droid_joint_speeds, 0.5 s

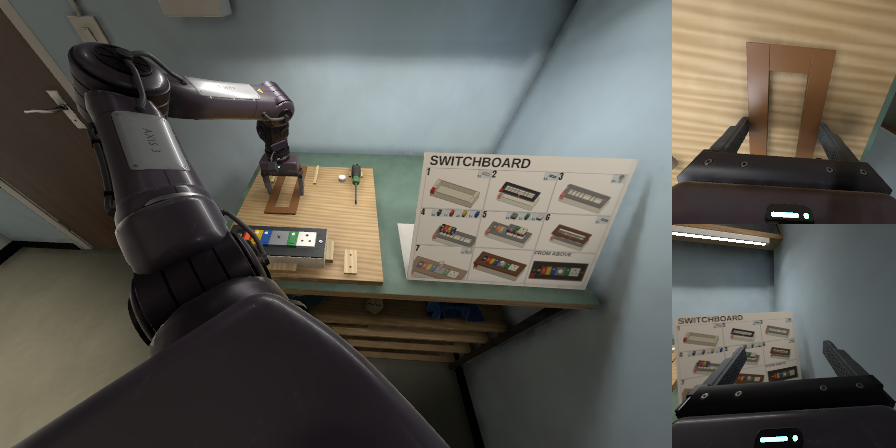R joints 14 26 19 143 -67 -29 -109, 496 -157 1146, 87 49 -7, 50 -86 11, 110. L joints -3 113 -22 84 -67 25 132, 350 625 893, 0 -1 -100, -73 68 0, 97. Torso joints 654. Base. Head 50 47. Camera 104 64 1365, 43 53 -73, 77 -64 0

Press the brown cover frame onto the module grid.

[-0.01, -0.01, 0.01, 0.00, 0.00, 0.01, -0.01, 0.00, 0.09, 0.15, -0.03, 0.04, -0.07, 0.12, -0.02, 0.21, 0.002, 0.000, 0.000, 0.000, 0.00, 0.00]
